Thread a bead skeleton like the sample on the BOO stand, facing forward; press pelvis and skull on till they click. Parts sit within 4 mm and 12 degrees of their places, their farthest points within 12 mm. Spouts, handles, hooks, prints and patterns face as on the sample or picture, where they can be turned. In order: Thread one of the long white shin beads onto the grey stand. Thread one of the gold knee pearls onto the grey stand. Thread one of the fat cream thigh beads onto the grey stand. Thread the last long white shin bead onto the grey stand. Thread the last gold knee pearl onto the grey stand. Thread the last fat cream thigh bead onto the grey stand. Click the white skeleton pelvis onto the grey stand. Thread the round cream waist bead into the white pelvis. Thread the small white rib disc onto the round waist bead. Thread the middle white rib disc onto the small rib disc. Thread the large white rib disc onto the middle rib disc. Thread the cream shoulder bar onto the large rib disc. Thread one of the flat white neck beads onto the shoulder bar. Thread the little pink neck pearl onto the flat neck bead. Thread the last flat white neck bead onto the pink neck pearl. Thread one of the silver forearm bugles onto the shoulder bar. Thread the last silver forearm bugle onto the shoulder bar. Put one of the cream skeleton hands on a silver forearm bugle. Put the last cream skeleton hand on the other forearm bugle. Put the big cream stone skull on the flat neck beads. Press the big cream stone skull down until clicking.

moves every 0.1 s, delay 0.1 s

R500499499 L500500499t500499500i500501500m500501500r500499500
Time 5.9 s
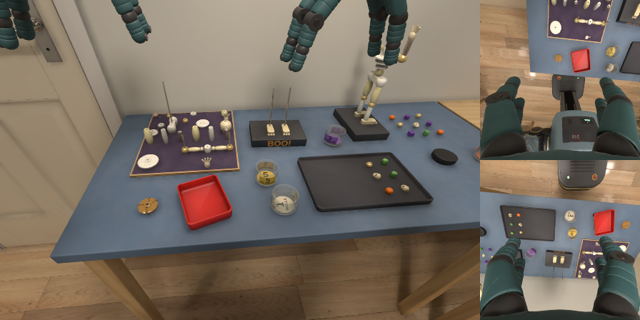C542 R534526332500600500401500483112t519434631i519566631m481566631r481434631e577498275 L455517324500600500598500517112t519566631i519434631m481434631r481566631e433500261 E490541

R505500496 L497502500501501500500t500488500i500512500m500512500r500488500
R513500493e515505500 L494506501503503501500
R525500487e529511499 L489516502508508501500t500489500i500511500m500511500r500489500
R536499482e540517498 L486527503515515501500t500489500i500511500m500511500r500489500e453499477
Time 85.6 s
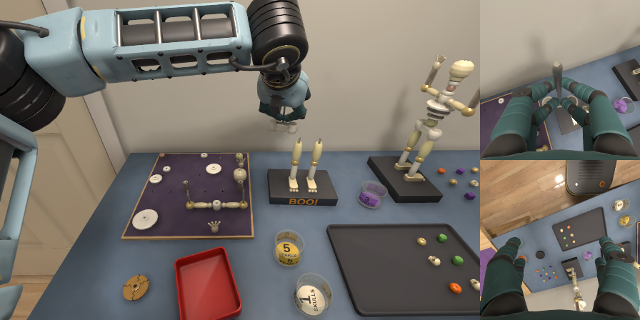C537 R596525283500600500406500534112t519434631i519566631m481566631r481434631e607507217 L528550363521573565595500468000t519507630i519494630m481492631r481508631e438518312 E520537

L531490475501486499500
L522498481
L512502489
L505502495500499500500
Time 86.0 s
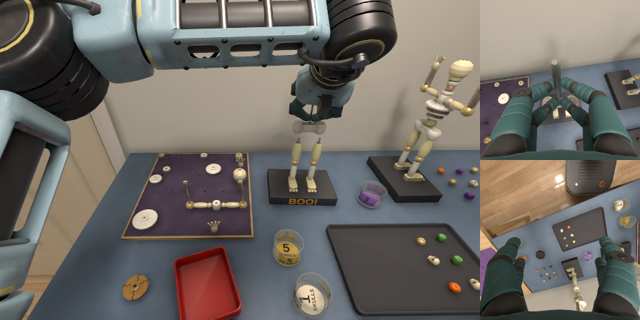C537 R596525283500600500406500534112t519434631i519566631m481566631r481434631e607507217 L538547356511572569599500484000t519507630i519494630m481492631r481508631e455512308 E520537

hold
L499500499
hold
hold
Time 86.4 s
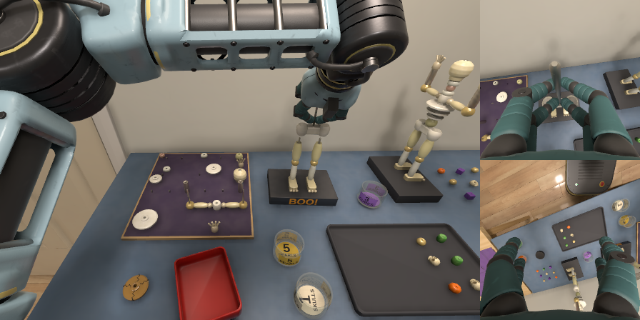C537 R596525283500600500406500534112t519434631i519566631m481566631r481434631e607507217 L539547355511572569599500485000t519507630i519494630m481492631r481508631e457512307 E520537

hold
hold
L497499500
hold
hold
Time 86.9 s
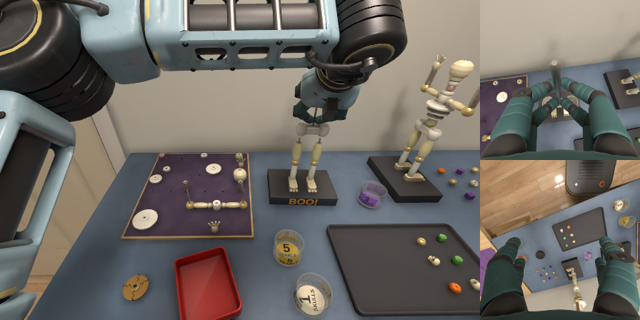C537 R596525283500600500406500534112t519434631i519566631m481566631r481434631e607507217 L538547355511572568599500484000t519507630i519494630m481492631r481508631e457512307 E520537

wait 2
L499500499
L499501499500497500500
L499502499500494500500
L499503499
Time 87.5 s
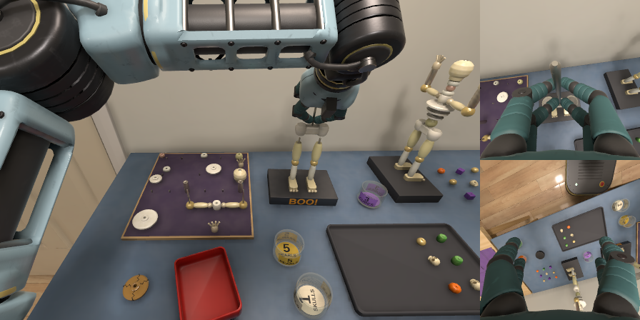C537 R596525283500600500406500534112t519434631i519566631m481566631r481434631e607507217 L538547355510572569599500485000t519507630i519494630m481492631r481508631e457512307 E520537

L499505499
L499506499
L499507499
L499507499
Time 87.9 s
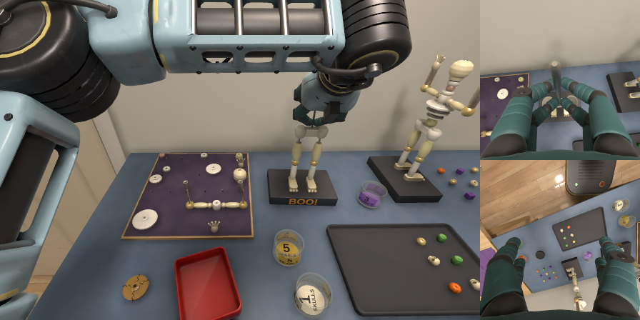C537 R596525283500600500406500534112t519434631i519566631m481566631r481434631e607507217 L538549355507572569599500490000t519507630i519494630m481492631r481508631e458512307 E520537

L499506499
hold
hold
hold
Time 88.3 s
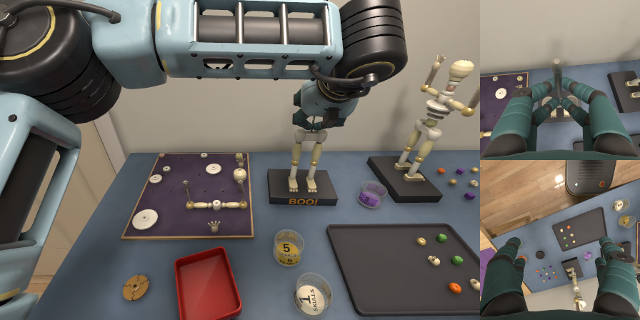C537 R596525283500600500406500534112t519434631i519566631m481566631r481434631e607507217 L538551355507572569599500490000t519507630i519494630m481492631r481508631e458513308 E520537

hold
L498501499
L498502499
hold
hold
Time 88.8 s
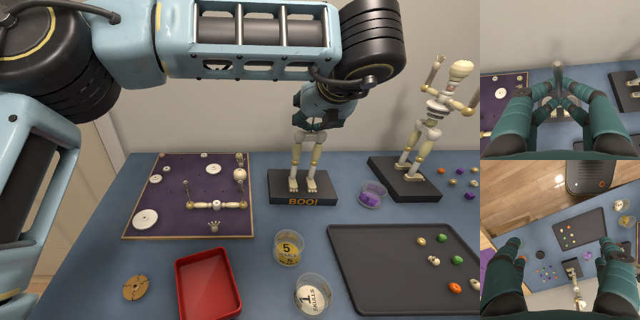C537 R596525283500600500406500534112t519434631i519566631m481566631r481434631e607507217 L538551355507572569599500490000t519507630i519494630m481492631r481508631e458513308 E520537

hold
L499501500
L499503500
L499506501
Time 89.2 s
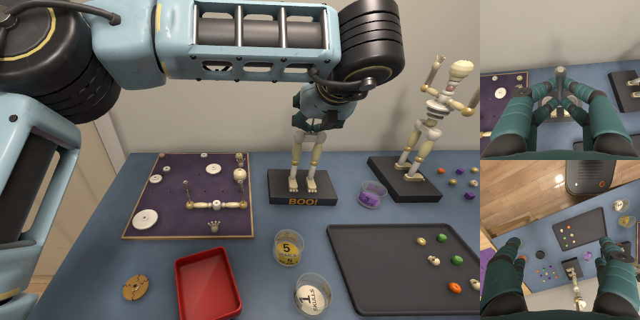C537 R596525283500600500406500534112t519434631i519566631m481566631r481434631e607507217 L538552355507572569599500490000t519507630i519494630m481492631r481508631e458513308 E520537

L499508501
L499509501
L500510501
L500512502
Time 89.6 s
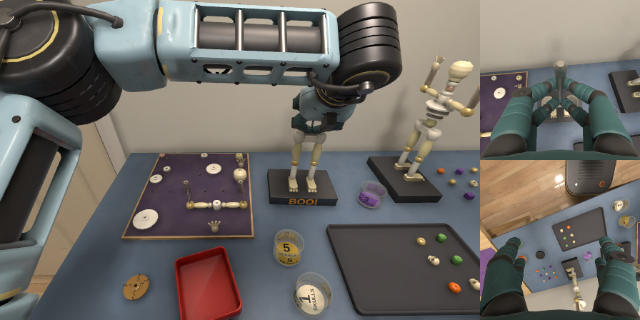C537 R596525283500600500406500534112t519434631i519566631m481566631r481434631e607507217 L538553356507572569599500490000t519507630i519494630m481492631r481508631e458514309 E520537

L500512502
L500513502
L500514502
hold
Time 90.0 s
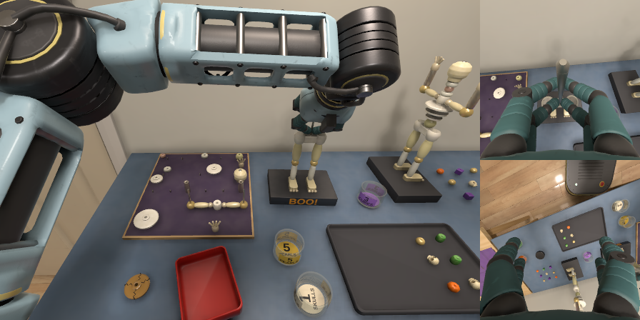C536 R596525283500600500406500534112t519434631i519566631m481566631r481434631e607507218 L539553356507571570599500490000t519507630i519494630m481492630r481508630e459514309 E520537

hold
L499507502
L499501501m500504499
L499500500t500501500i500500499m500501499r500499499
L499499500500499500500t500506500i500494500m500496500r500504500
Lt500509501i500490501m500492501r500508501
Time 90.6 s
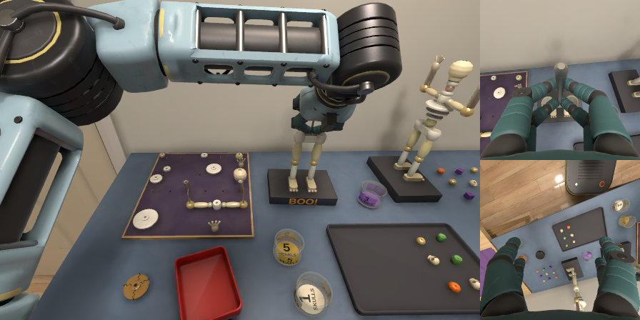C537 R596525283500600500406500534112t519434631i519566631m481566631r481434631e607507218 L538553356507572569599500490000t519508630i519494630m481492630r481508630e458514309 E520537

Lm500491501r500509501
Lm500491502r500510502
Li500497500m500491502r500510502
Lm500491502r500510502
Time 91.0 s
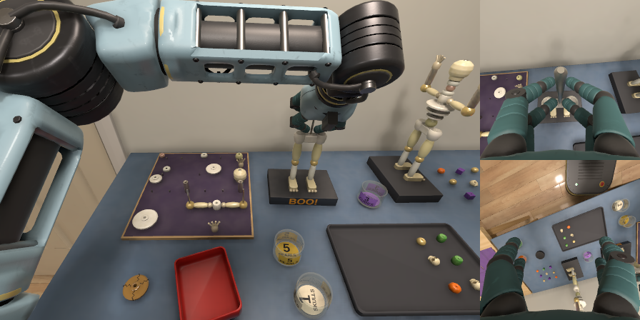C537 R596525283500600500406500534112t519434631i519566631m481566631r481434631e607507217 L538553355507572569600500490014t519516631i519485631m481489630r481511629e459514308 E520537

Lm500491502r500508502
Lr500506502
hold
hold
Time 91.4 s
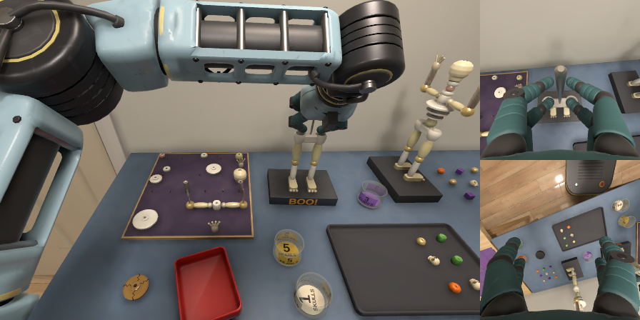C537 R596525283500600500406500534112t519434631i519566631m481566631r481434631e607507217 L538552355507572569600500490017t519516631i519483631m481482631r481518631e459514308 E520537

L499499501
L499493501
L499483501t500506500i500494500m500491501r500509501
L499466502m500496500r500506500
L498452505m500500499r500501499
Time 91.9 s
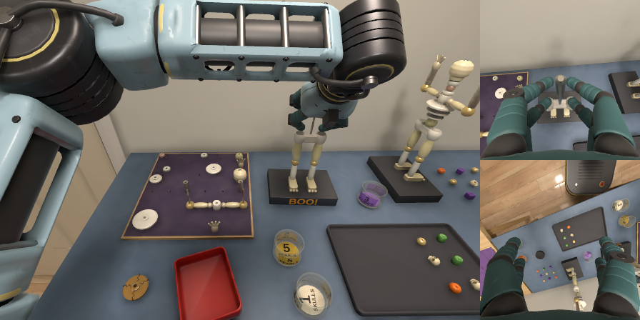C537 R596525283500600500406500534112t519434631i519566631m481566631r481434631e607507217 L538551356506572569600500491019t519517631i519482631m481478632r481522632e459513308 E520537

L496442513i500498500r500498499
L493441523500501500500
L488453537498501500500
L481472548497502500500r500499500
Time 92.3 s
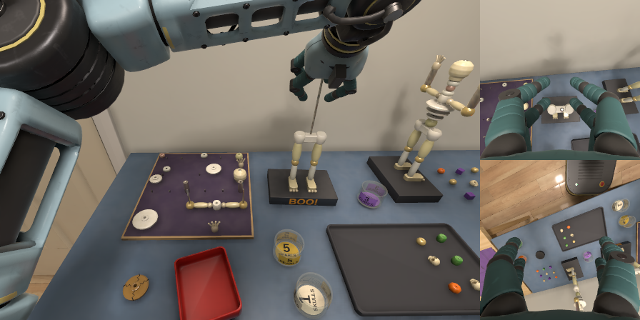C537 R596525283500600500406500534112t519434631i519566631m481566631r481434631e607507217 L538535359506572569600500490028t519522631i519478631m481477631r481523631e461510305 E520537

L473499552496502500500
L466521550495503500500
L461538542495503500500
L458547533495503500500
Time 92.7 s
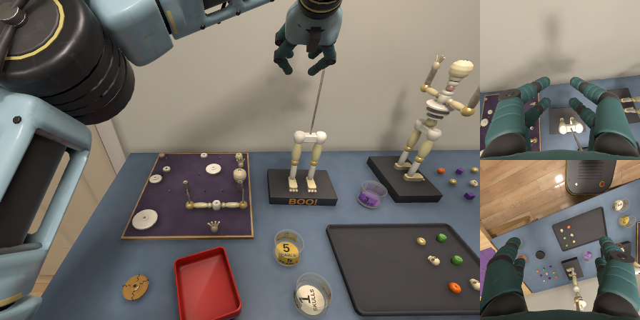C537 R596525283500600500406500534112t519434631i519566631m481566631r481434631e607507217 L531530374508576565599500488028t519522631i519478631m481477631r481523631e461513307 E520537

L457552524496502501500
L456555517496502501500
L458558511496502501500
L460560506e457520507
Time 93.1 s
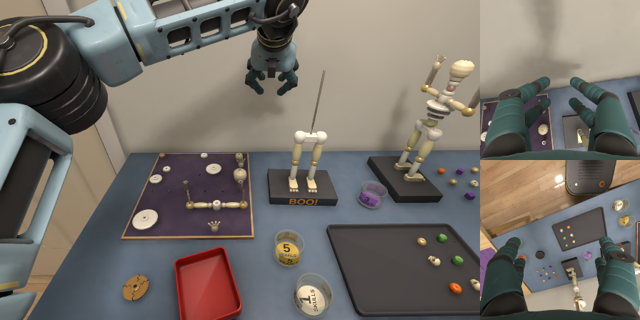C537 R596525283500600500406500534112t519434631i519566631m481566631r481434631e607507217 L520544383509579561599500485028t519522631i519478631m481477631r481522631e448520313 E520537

L464563502497501500500
L468563500
L475562498
L482557498
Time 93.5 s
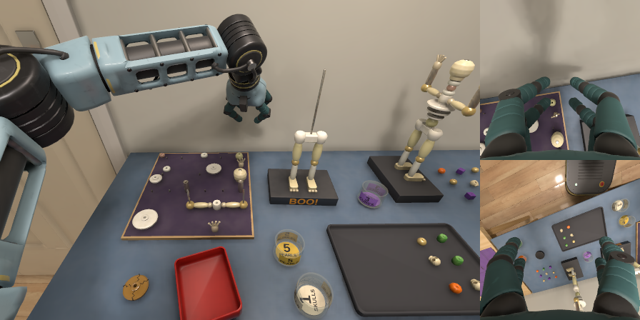C537 R596524283500600500406500534112t519434631i519566631m481566631r481434631e607507217 L507566386510580559599500484028t519522631i519478631m481477631r481522631e435526315 E520537

L489547498
L494535498499500500500
L497521498
L499510498
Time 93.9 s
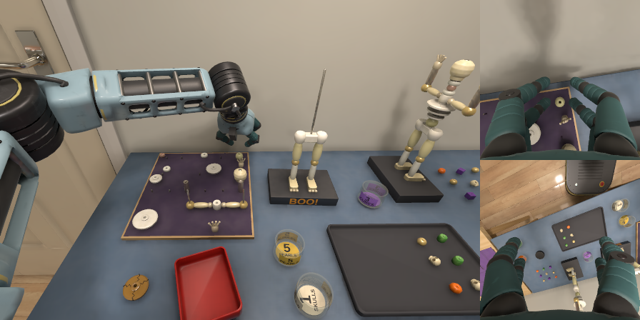C537 R596524283500600500406500534112t519434631i519566631m481566631r481434631e607507217 L502582385510581558599500484028t519522631i519478631m481477631r481522631e430532317 E520537

hold
hold
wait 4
L501499499
hold
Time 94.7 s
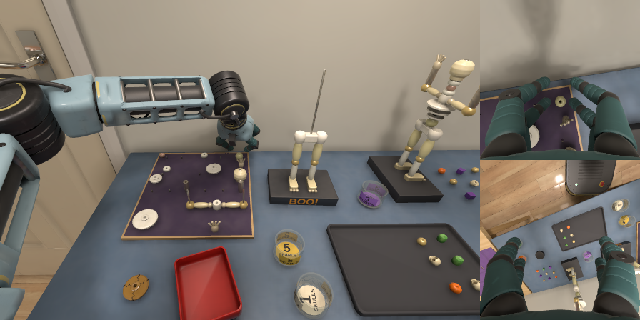C537 R596524283500600500406500534112t519434631i519566631m481566631r481434631e607506217 L502585385510581557599500484028t519522631i519478631m481477631r481522631e429533317 E520537

hold
hold
hold
L499507500501501500500
L499514500
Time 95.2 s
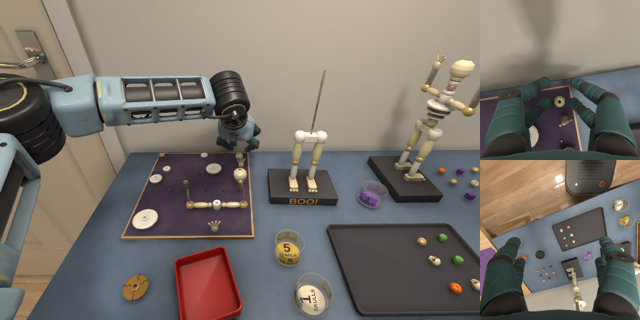C537 R596524283500600500406500534112t519434631i519566631m481566631r481434631e607506217 L502585385510581557599500484028t519522631i519478631m481477631r481522631e430533317 E520537

L499517500
L499515500
hold
hold
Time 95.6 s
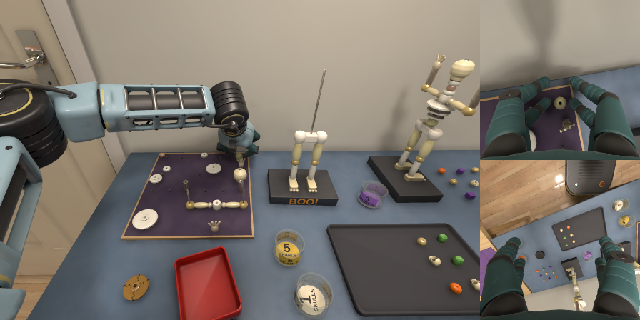C537 R596524283500600500406500534112t519434631i519566631m481566631r481434631e607506217 L502589385510581558599500483028t519522631i519478631m481477631r481522631e429535317 E520537

hold
Lt500495500i500505500m500505500r500495500
L500500499
Lt500495500i500505500m500505500r500495500
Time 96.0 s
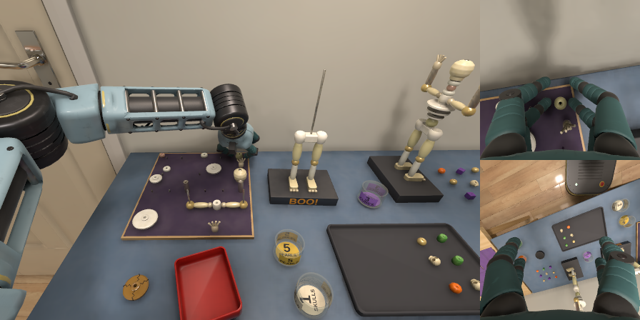C537 R596524283500600500406500534112t519434631i519566631m481566631r481434631e607506217 L502590385510581558599500483024t519520631i519480631m481479631r481520631e429536318 E520537

Lt500498499i500502499m500502499r500497499
Lt500495499i500507498m500507498r500493498
Lt500498499i500502499m500502499r500497499
Lt500496499i500506498m500506498r500493498
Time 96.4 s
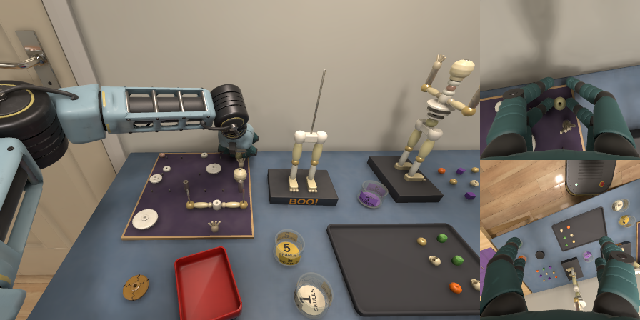C537 R596524283500600500406500534112t519434631i519566631m481566631r481434631e607506217 L502590385510581558599500483014t519515630i519485630m481483630r481516631e429536318 E520537

Li500504499r500494498
hold
L499500499
Lt500503501i500495502m500501501r500500501
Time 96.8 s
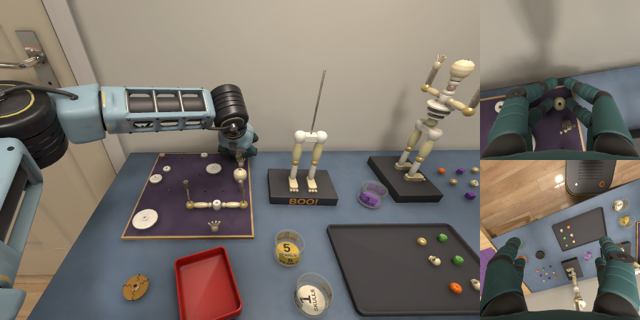C537 R596524283500600500406500534112t519434631i519566631m481566631r481434631e607506217 L502590385510581558599500483007t519512630i519489629m481483630r481516631e429536318 E520537

Lm500502501
hold
Li500498501
L500498500m500503500r500498500
L500493500
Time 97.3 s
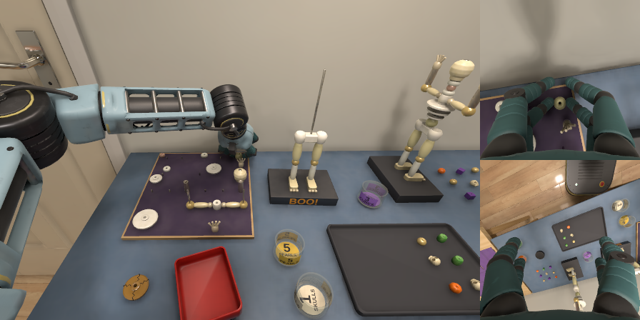C537 R596524283500600500406500534112t519434631i519566631m481566631r481434631e607507217 L502590385510581558599500483014t519515631i519485631m481483632r481517632e429536318 E520537

L500485498r500497499
L501474491500501500500m500503499e498488496
L502464483500503500500e495483493
L505454473500507500500
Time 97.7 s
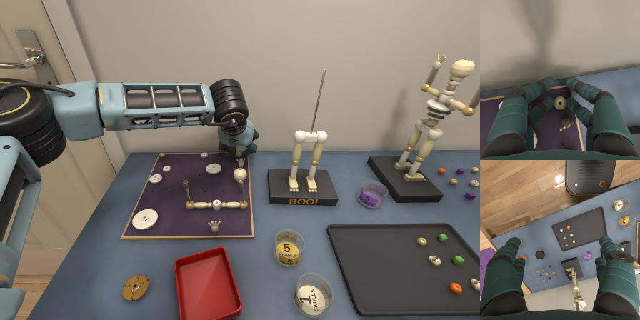C537 R596524283500600500406500534112t519434631i519566631m481566631r481434631e607506217 L502588385510581558599500483015t519515631i519484631m481483632r481517632e429534317 E520537

L508449467500511500500r500496499
L512445463500516500500m500504498r500496498
L515444463500519500500
L517444465500522500500
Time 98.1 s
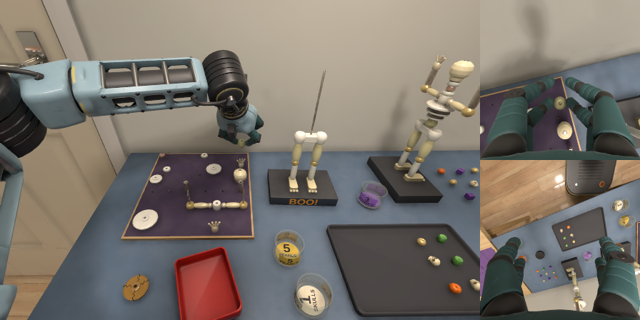C537 R596525283500600500406500534112t519434631i519566631m481566631r481434631e607507217 L505572376516581557596500473015t519515631i519484631m481484632r481517632e425529314 E520537

L519444467500523500500
L521446471500524500500r500496499
L523447474500525500500r500495499
L525447477499525500500
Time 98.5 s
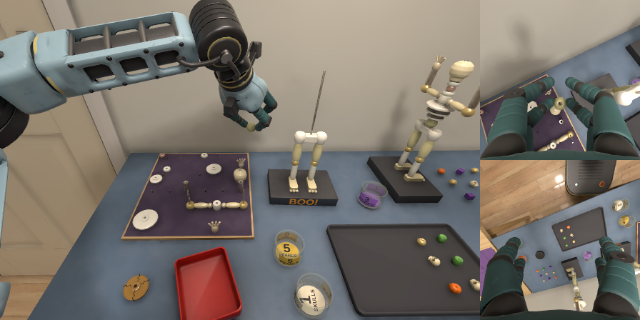C537 R596525283500600500406500534112t519434631i519566631m481566631r481434631e607507217 L511555365529581552587500451015t519515631i519484631m481484631r481517631e424524311 E520537

L527447480500525500500e520485498
L530447482500525500500m500505498
L532446484500525500500
L536445486500524500500r500495498
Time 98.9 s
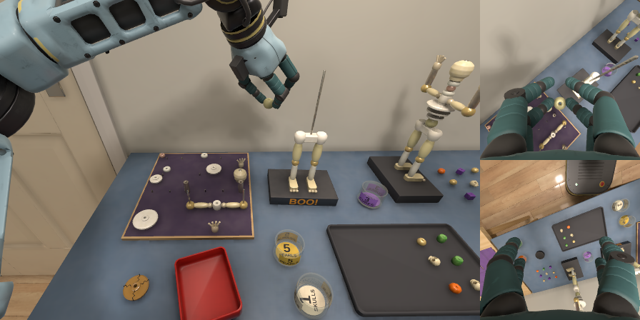C537 R596525283500600500406500534112t519434631i519566631m481566631r481434631e607507217 L518540359540581543573500431015t519515631i519484631m481484631r481516631e430520310 E520537

L539448489500522499500
L542456492500519499500r500494498
L541467495500516499500
L532486498
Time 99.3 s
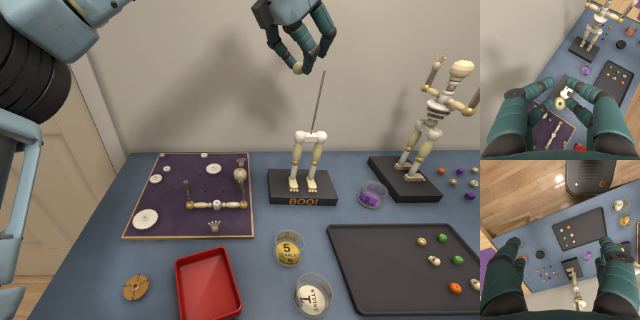C537 R596525283500600500406500534112t519434631i519566631m481566631r481434631e607507217 L530523355549581531553500415015t519515631i519484631m481484631r481516631e444515310 E520537

L521502499
L510508500501502499500m500506499
L503506500
Lr500494498
